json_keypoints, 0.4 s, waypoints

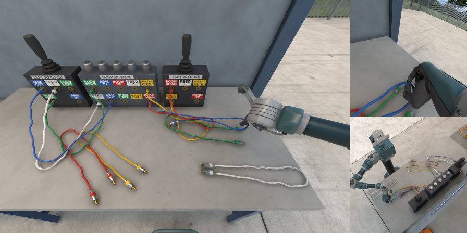R 510 -305 66, 30 16 -94, 42 -91 -2, 0, tips 19 36 106, 19 52 108, 6 45 63, -11 43 56, -22 42 51. Base. Head 0 47. Camera 133 -4 517, 68 0 -73, 0 -100 0
{"arm": {"points": [473.9, -324.6, 178.5, 505.7, -295.9, 66.0, 514.1, -314.1, 65.5], "thumb": [18.7, 36.5, 106.0], "index": [19.5, 52.1, 107.8], "middle": [6.3, 44.9, 62.6], "ring": [-10.5, 43.0, 56.2], "little": [-22.0, 41.9, 51.1]}, "base": [0.0, 0.0, 0.000], "head": [0.000, 0.821]}

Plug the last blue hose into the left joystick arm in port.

{"arm": {"points": [460.6, -388.3, 235.5, 498.5, -361.3, 124.4, 505.5, -380.0, 124.0], "thumb": [19.1, 50.7, 98.0], "index": [21.8, 37.8, 98.6], "middle": [6.3, 44.7, 63.2], "ring": [-10.7, 43.3, 56.1], "little": [-21.4, 41.4, 51.8]}, "base": [-0.1, 0.0, 0.000]}
